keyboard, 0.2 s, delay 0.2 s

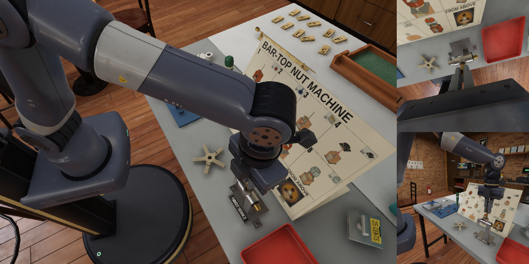R 61 464 183, -3 100 -2, 47 -1 -88, 7. Base. Camera 646, -9 82 57, 99 11 0

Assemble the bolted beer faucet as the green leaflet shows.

> f5 x7
